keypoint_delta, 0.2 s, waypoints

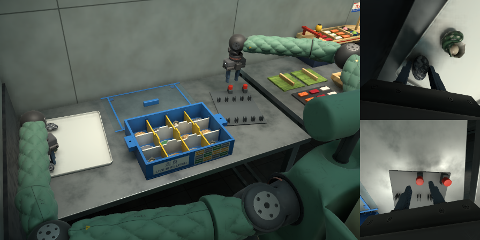R 309 837 1449, 0 100 0, 91 0 41, 44. L -490 905 858, 0 100 0, 71 0 71, 43. Base. Camera 929, 2 61 79, 100 -4 0

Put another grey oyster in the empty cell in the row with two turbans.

R500500500 L500503499496500499502500505 B500500500
